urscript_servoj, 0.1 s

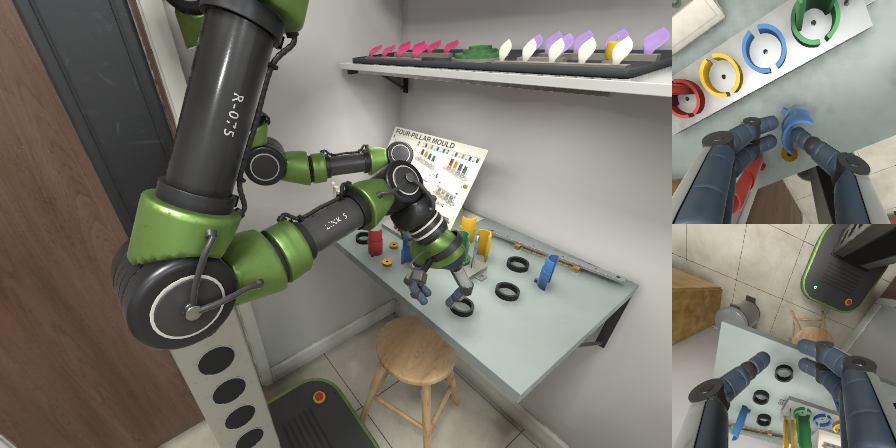R joints -8 -39 133 -41 -77 -104, 272 -271 1035, 10 -3 -99, -45 89 -7, 30, tips 0 -24 145, 12 23 147, -12 23 147. L joints -23 4 85 36 -89 77, 458 1 948, 17 0 -99, -53 -84 -9, 14, tips 0 16 145, 12 -14 146, -12 -15 146. Torso joints 842. Base. Camera -102 -568 1484, 42 74 -52, 84 -53 -8
servoj([-0.1452, -0.6786, 2.3149, -0.7193, -1.3393, -1.8079]) # right
rq_move(195) # right
set_thumb([0.000, -0.024, 0.145]) # right
set_index([0.012, 0.023, 0.147]) # right
set_middle([-0.012, 0.023, 0.147]) # right
servoj([-0.3990, 0.0783, 1.4920, 0.6230, -1.5555, 1.3441]) # left
rq_move(227) # left
set_thumb([0.000, 0.016, 0.145]) # left
set_index([0.012, -0.014, 0.146]) # left
set_middle([-0.012, -0.015, 0.146]) # left
set_torso([0.842])
set_base([0.000, 0.000, 0.0000])

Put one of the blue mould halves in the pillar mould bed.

set_index([0.012, 0.023, 0.146]) # right
set_middle([-0.012, 0.023, 0.146]) # right
servoj([-0.3991, 0.0779, 1.4897, 0.6234, -1.5530, 1.3421]) # left
rq_move(243) # left
set_thumb([0.000, 0.012, 0.145]) # left
set_index([0.012, -0.009, 0.146]) # left
set_middle([-0.012, -0.011, 0.146]) # left
set_base([0.000, 0.000, 0.0001])
